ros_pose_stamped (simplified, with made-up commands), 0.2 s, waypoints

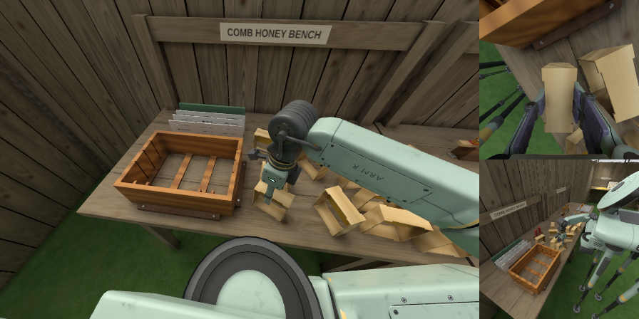R 482 -50 97, 0 0 -100, 90 -43 0, 39. Base. Head 8 49. Camera 233 11 518, 65 9 -75, 14 -99 0
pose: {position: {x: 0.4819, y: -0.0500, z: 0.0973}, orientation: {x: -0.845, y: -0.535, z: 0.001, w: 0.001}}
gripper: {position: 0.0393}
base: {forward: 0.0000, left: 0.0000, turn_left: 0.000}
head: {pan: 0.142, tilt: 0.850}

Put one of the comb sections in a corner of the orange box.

pose: {position: {x: 0.4820, y: -0.0500, z: 0.1093}, orientation: {x: -0.845, y: -0.534, z: 0.001, w: 0.001}}
gripper: {position: 0.0358}
